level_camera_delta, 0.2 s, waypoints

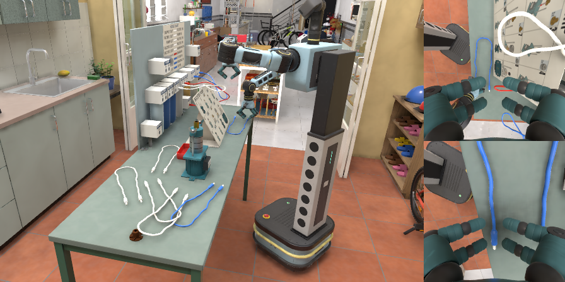R 253 707 2006, 1 100 -2, -94 1 35, 22, tips 19 -19 109, 19 19 109, -19 19 109, -19 -19 109. L 112 420 1886, 0 100 -5, -98 0 18, 22, tips 18 19 109, 19 -19 109, -19 -19 109, -19 19 109. Base. Camera 722, 1 40 92, 100 -3 0

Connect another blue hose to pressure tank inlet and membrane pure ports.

R500527498501500501500t500500500i500501500m500500500r500500500 L500500500500500500501t500500500i500499499m500500500r500500500 B500500500
